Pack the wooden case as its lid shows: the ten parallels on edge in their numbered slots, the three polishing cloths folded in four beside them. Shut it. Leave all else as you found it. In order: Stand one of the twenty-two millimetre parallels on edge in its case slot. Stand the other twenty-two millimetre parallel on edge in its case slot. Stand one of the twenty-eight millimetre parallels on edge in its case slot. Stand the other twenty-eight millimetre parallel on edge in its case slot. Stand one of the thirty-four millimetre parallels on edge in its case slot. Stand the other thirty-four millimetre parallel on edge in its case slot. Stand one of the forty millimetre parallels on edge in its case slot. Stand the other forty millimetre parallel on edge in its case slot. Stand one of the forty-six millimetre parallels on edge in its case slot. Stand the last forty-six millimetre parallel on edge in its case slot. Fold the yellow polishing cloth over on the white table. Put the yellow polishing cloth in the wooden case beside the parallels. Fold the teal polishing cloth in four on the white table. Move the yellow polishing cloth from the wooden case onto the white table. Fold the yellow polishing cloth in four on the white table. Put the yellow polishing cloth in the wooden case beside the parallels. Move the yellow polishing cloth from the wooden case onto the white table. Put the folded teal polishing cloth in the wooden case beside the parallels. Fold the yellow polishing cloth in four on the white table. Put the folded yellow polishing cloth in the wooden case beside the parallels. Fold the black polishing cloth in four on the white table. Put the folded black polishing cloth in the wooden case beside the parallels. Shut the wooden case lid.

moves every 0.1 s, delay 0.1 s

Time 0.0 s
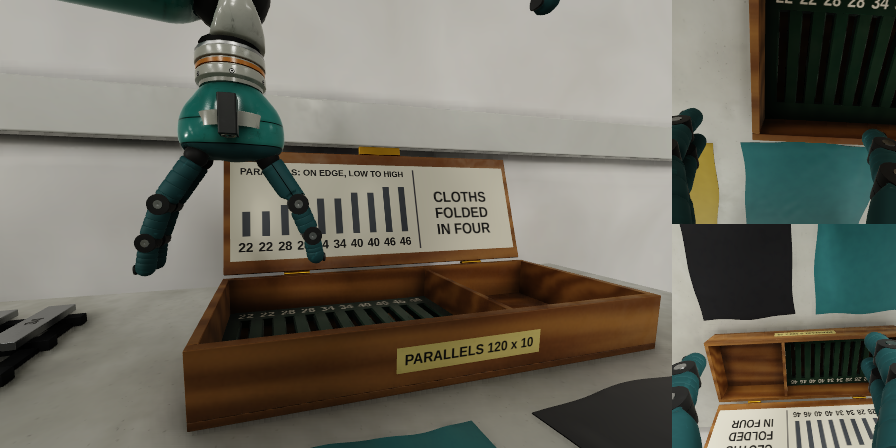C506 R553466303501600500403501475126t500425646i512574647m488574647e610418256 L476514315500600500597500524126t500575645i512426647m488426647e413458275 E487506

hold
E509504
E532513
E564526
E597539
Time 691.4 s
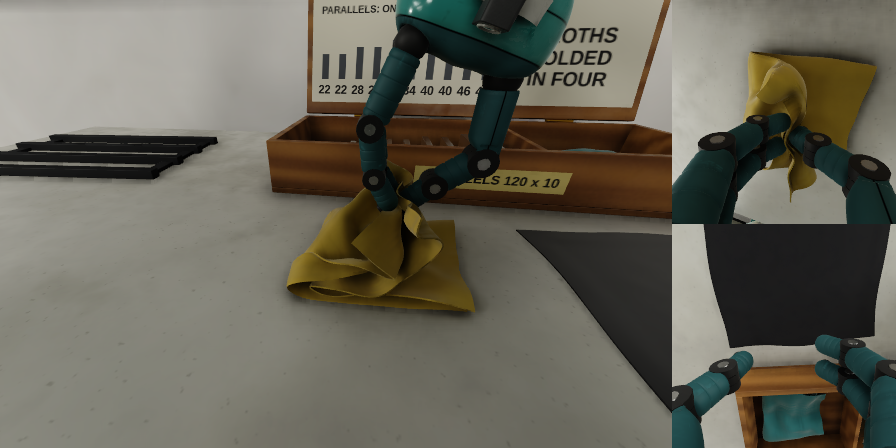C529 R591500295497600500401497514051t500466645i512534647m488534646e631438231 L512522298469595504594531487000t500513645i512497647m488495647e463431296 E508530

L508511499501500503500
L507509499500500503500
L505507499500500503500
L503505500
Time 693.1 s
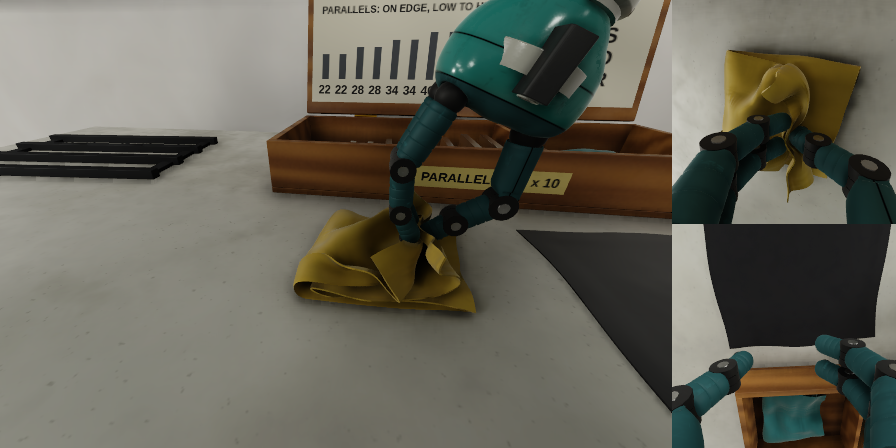C529 R591501295498600500401498514051t500466645i512534647m488534646e631438231 L517529297463593505592537487000t500513645i512498647m488496647e473438295 E508530

L503503500
hold
hold
hold
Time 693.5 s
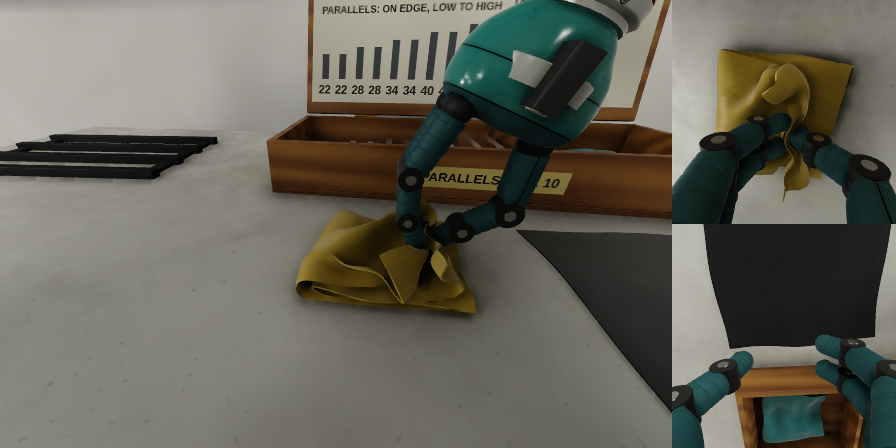C529 R591501295498600500401498514051t500466645i512534647m488534646e631438231 L518530297463593505592537487000t500513645i512498647m488496647e475439295 E508530

L501500500t500484493i500513493m500513493
Lt500479490i500517491m500516491
Lt500489494i500506495m500506495
Lt500508499i500485499m500486499
L501499500t500521501i500477500m500473501
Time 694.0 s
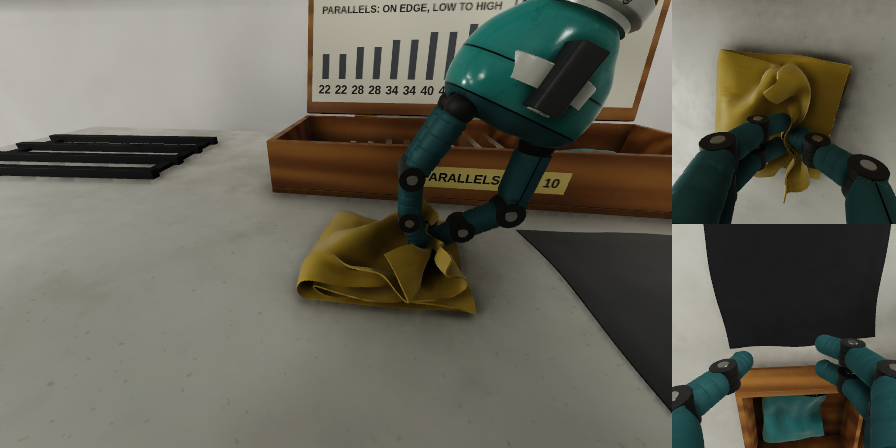C529 R591501295498600500401498514051t500466645i512534647m488534646e631438231 L518530297463593505592537487000t500512644i512497646m488495646e475439295 E508530

Lt500524502i500469501m500472501
L501499500t500517502i500478501
L501499500t500507500i500488500m500491500
L501498500
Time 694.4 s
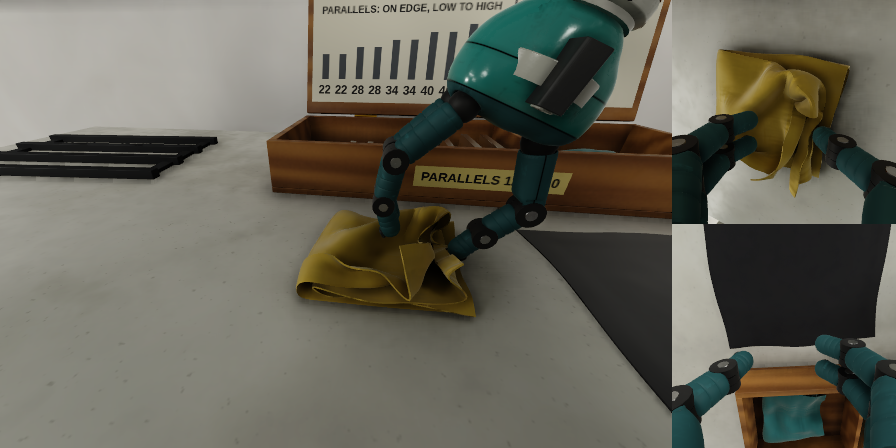C529 R591501295498600500401498514051t500466645i512534647m488534646e631438231 L519530297463593505592537487048t500534646i512469647m488468647e475439295 E508530

hold
L501499500
L501499499
L501499499
